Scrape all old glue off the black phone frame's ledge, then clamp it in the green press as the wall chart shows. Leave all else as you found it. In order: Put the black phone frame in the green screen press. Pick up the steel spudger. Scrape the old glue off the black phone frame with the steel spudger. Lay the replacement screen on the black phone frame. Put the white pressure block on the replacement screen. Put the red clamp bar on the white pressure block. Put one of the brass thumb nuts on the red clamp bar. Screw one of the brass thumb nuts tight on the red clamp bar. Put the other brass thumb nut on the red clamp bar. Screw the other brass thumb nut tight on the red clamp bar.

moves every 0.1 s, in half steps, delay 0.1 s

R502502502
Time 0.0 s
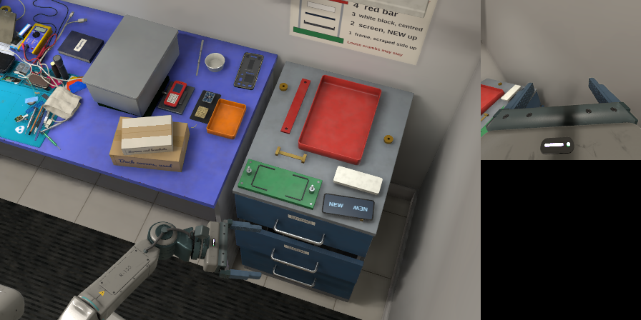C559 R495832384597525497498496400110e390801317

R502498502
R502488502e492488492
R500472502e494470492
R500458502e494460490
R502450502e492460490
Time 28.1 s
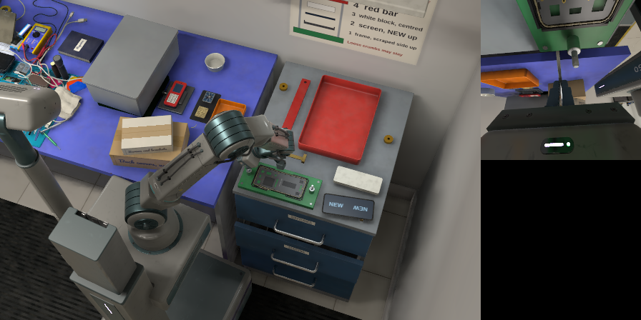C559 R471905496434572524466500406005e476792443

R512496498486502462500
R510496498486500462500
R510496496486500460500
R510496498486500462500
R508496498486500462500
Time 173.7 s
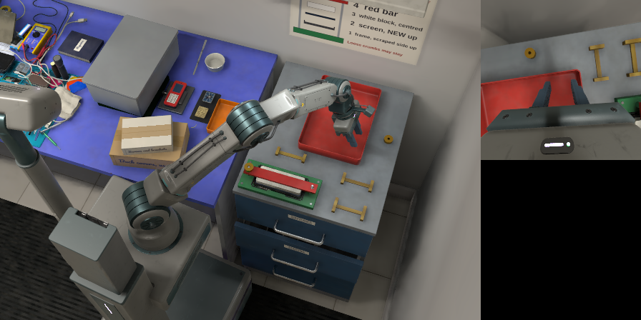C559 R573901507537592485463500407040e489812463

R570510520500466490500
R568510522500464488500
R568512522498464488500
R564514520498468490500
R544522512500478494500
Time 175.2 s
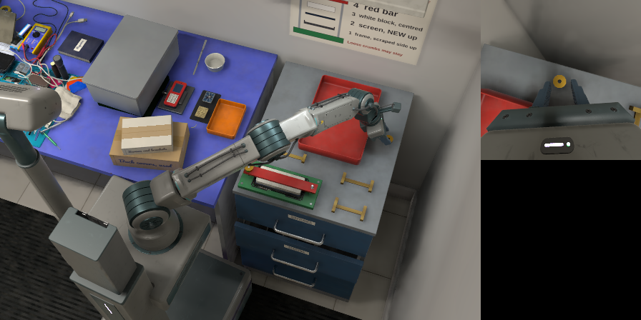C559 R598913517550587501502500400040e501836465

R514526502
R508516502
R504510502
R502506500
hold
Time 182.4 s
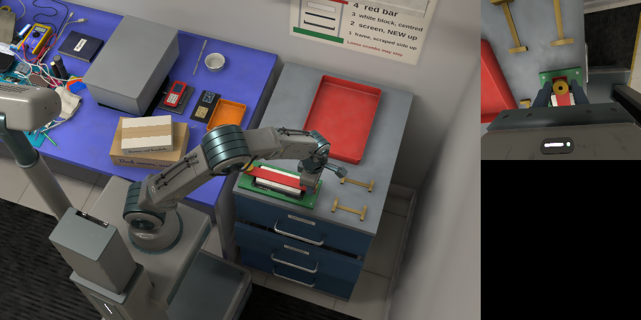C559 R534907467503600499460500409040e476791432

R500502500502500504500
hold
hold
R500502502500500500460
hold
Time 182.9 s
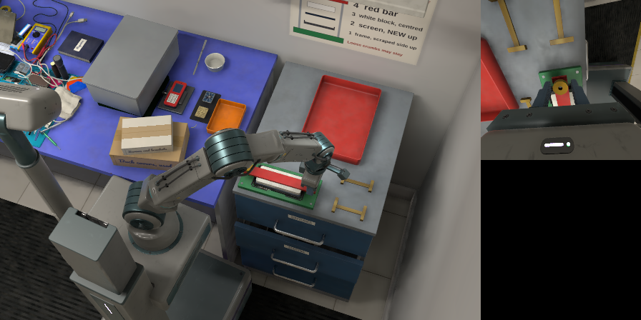C559 R534907468500600501459500409034e478792430

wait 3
R500504498
hold
hold
R498506498498544500500
R498506500498590500500
R498506500500608500500
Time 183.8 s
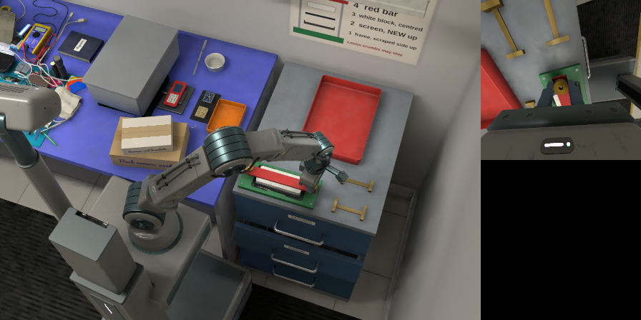C559 R534906468500600500441500419028e477792431

R500506500500608502500
R500506500500608502500
R500506500500608502500
R500506500500610500500
R502506502500610500500e494498528
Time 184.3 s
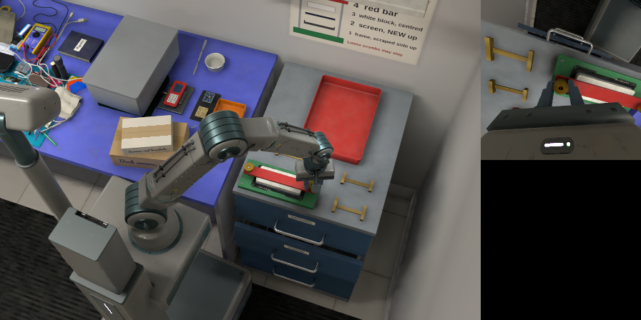C559 R534906467500600500400500506028e475790441

R502506502500608502500
R502506502500608500500
R502506500500610500500
R504506500502610500500
R504506500502610500500
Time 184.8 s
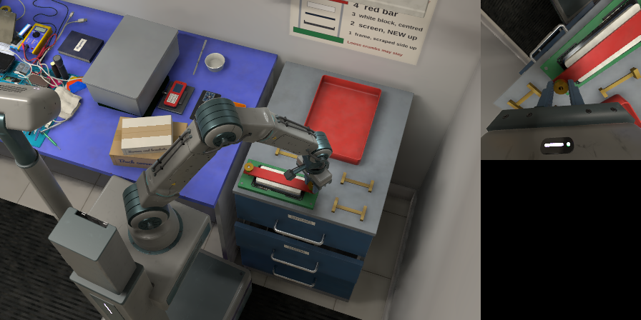C559 R534906468500600500452500588028e472789449

R504506500500610500500
R504506500500608500500
R504506500502608500500
R504506498502610500500
R504506498500610500500
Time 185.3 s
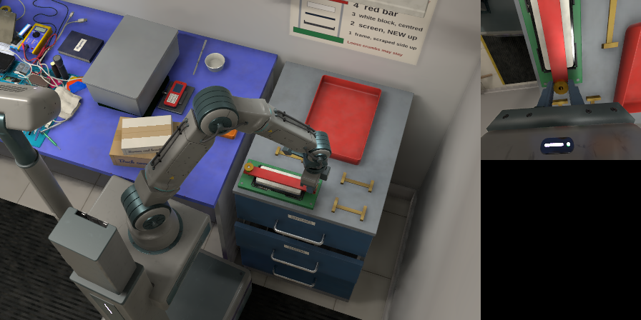C559 R534906468500600500548500588028e470790458

R504506498500610500500
R502508496500610500500
R502508496500608500500
R502508496500608500500
R500508498500610500500
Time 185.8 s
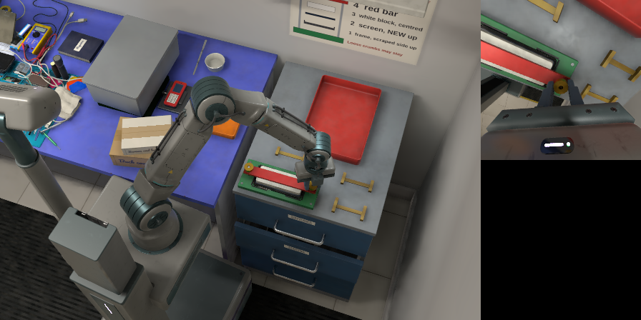C559 R534906468499600501600501507027e468792467

R500508498500610500500
R500508498498608500500
R500508498498608500500e492516534
R500508498500610500500
R500508498500610500500
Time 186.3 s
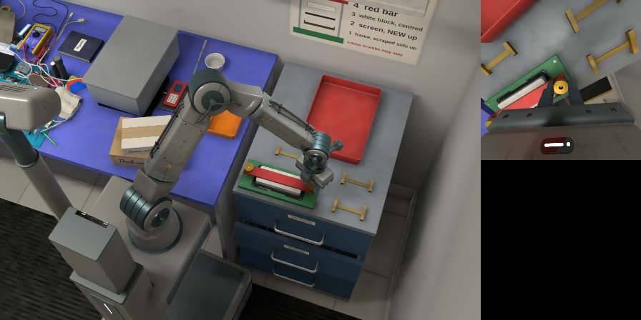C559 R534906468500600500559500420027e465795476

R500508498500610500500
R500508498500602502500e492530548
R500508498500564502500e496524536
R500508498500524500500
hold
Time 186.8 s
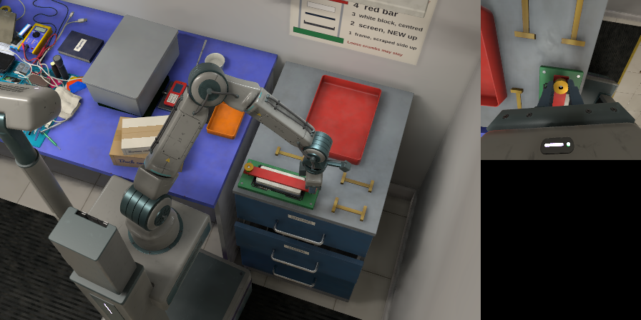C559 R534906468500600500485500401027e463801487

hold
R500508498500500500511
hold
R500506500
hold
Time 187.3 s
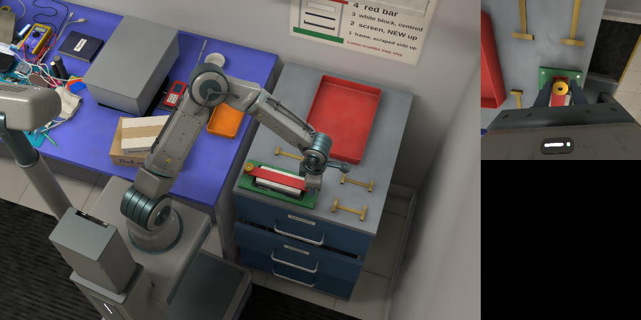C559 R534907467500600500484500401038e463802487

R500500500500476500500
R500502500500430500500
R500502500500398500500
R500502500500390500500
R500500500500388500500
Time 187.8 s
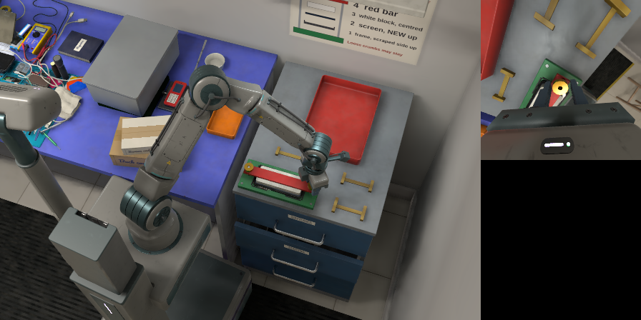C559 R534907468500600500538500407038e464799482

R500500500500388500500
R500502500500388500500
R502502500500388498500
R500502500500388498500
R500502500500388500500
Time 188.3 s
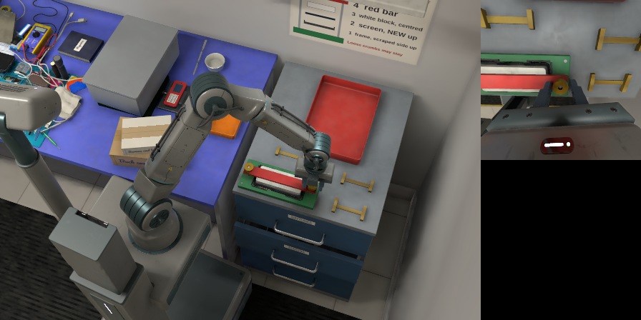C559 R534907468500600500599500486038e467794472

R500502500500388500500
R500500500500388500500
R498500500498388500500
R500502500500388500500
R500502500500390500500
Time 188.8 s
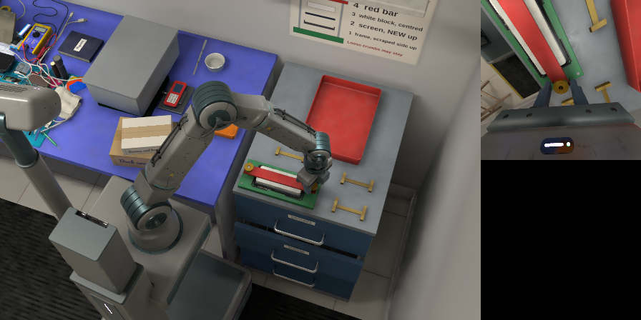C559 R534907468500600500569500572038e469791462

R500502498500390500500
R500502500500388500500
R502502500500388498500
R500502500500388498500
R498502500500388500500
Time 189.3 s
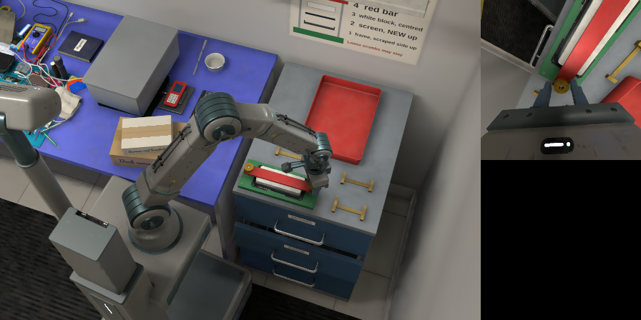C559 R534907468500600500463500593038e471790453

R500502500500388500500
R500502500500388500500
R500502500498388498500
R500502500498388498500
R500502500500388500500
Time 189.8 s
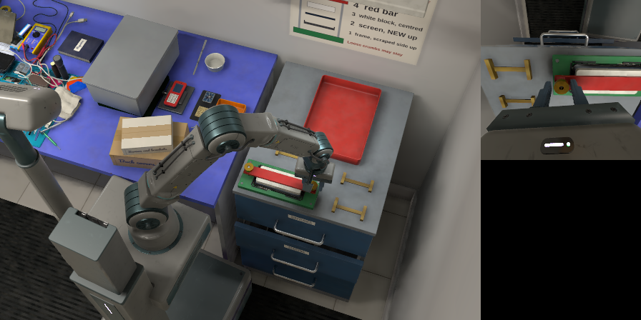C559 R534907468500600500401500514038e474790444

R500500500500388500500
R500500500500388500500e510506458
R500502500500388498500
R500504498500390498500
R500502500500390500500
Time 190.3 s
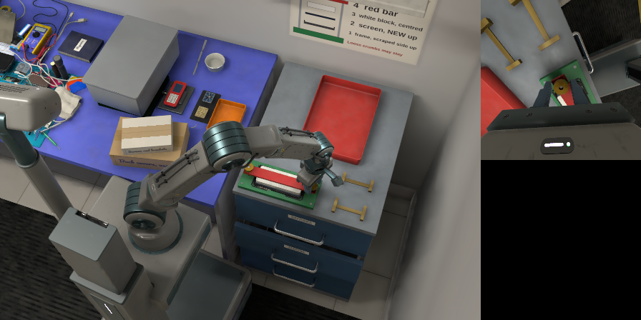C559 R534907468500600500438500421038e477791434

R500502500500412500500
R500502500500456500500
hold
hold
R500502498500502500462
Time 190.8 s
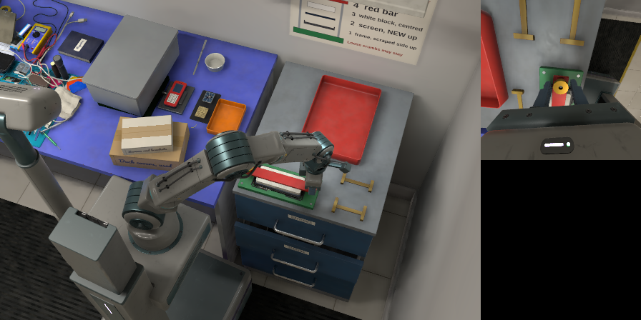C559 R534907468500600500484500401038e479793429

hold
R500502500
hold
R500502498500526500500
R500502498500570500500
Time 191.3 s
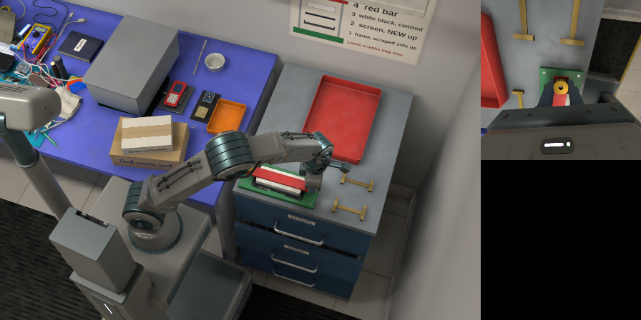C559 R534907468500600500482500402027e479793429

R500502500500600500500
R500502500500612500500
R500504500500612502500
R500504500500612502500
R500504500502612500500
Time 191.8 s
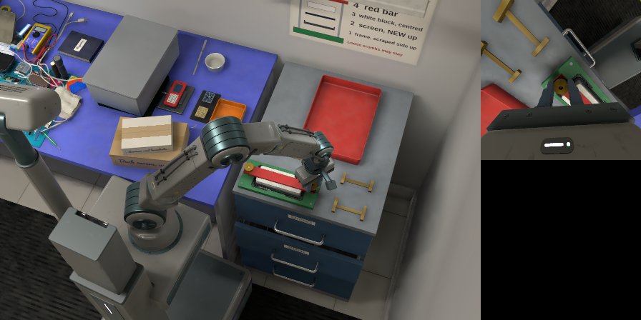C559 R534907468500600500410500457027e476791437

R500504500502612500500
R502504500502612502500
R502504500502612502500
R502504500500612500500
R502504500500612500500
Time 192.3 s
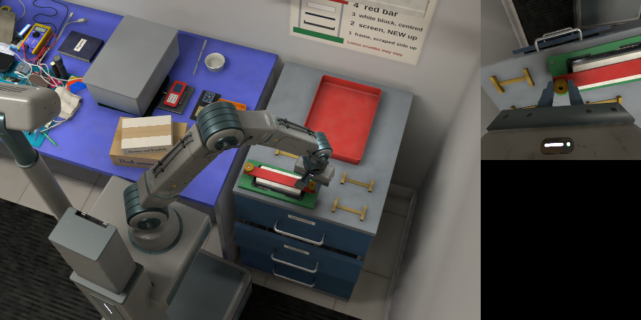C559 R534907468500600500412500547027e473789446

R502504500502612500500
R502504500502612502500
R502504500502612502500
R504504500502612500500
R504504500502612500500
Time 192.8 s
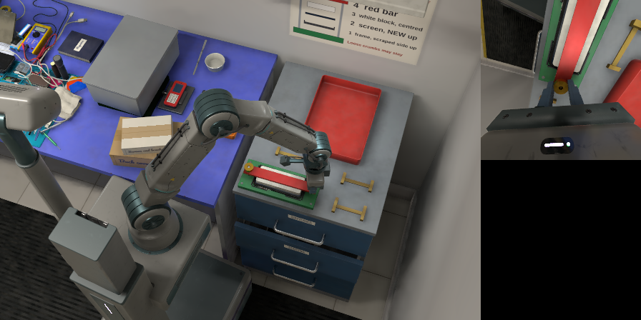C559 R534907468500600500507500600027e470790456

R504504498502612500500e494504526
R502504498502612500500
R502504498502612500500
R502504498500612500500
R502504498500612500500
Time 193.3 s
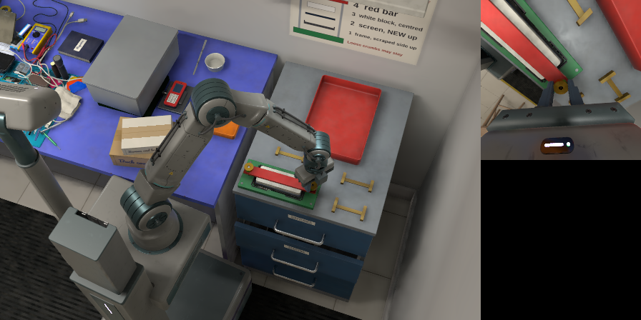C559 R534907468500600500590500544027e468791465

R502504498500612500500
R502504498500612500500
R500504498500612500500
R500506498500612500500
R500506498500612500500
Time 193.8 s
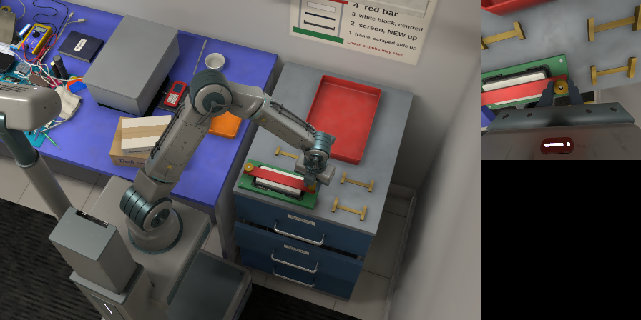C559 R534907468500600500583500444027e466795475

R500506498500612500500
R500506498500612500500
R498506498500614500500
R498506498500588500500
R498506498500542500500
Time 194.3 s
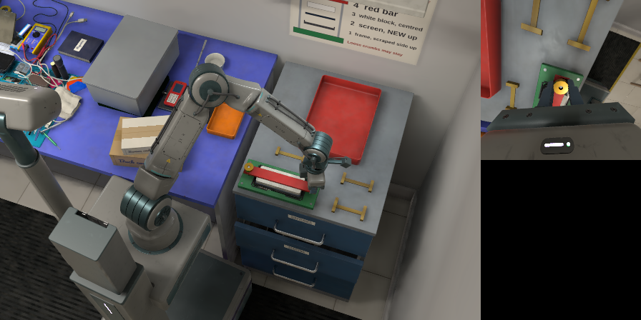C559 R534907468500600500495500400027e464801486

hold
hold
R498506500500500500511
hold
hold
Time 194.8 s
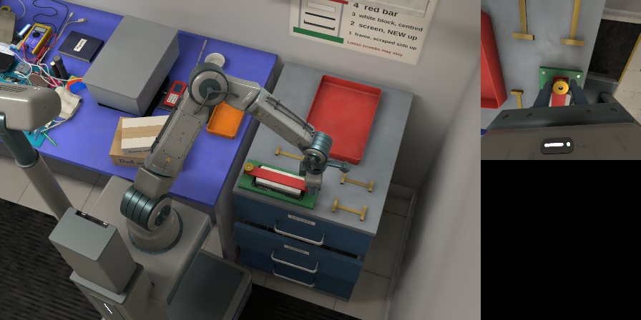C559 R534907468500600500484500401038e463803488

R500502500
R500502500500492500500
R500502500500454500500
R500502498500412500500
R500500498500390500500
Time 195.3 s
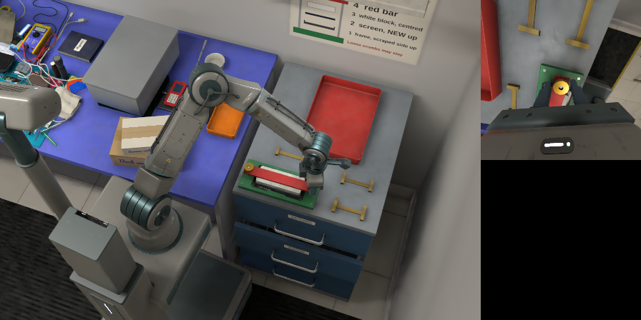C559 R534907468500600500507500400038e464802487

R500502500500388500500
R500502500500388500500
R500500500500388500500
R500500500500388500500
R500502500500388500500
